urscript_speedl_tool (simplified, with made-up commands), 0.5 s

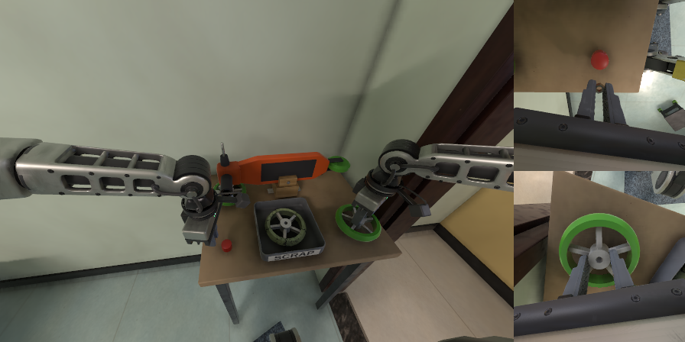R 293 414 287, 0 100 0, -79 0 -61, 30. L -113 410 222, 0 100 0, -9 0 -100, 12. Base. Head -11 40. Camera 467, 0 65 76, 100 0 0

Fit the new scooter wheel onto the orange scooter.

right: speedl(in_tool([-0.055, 0.073, -0.201, 0.00, 0.00, 0.00]), a=5)
right: rq_move(208)
left: speedl(in_tool([0.000, 0.000, 0.000, 0.00, 0.00, 0.00]), a=5)
left: rq_move(255)
set_base([0.000, 0.000, 0.000])
set_head([0.00, 0.00])
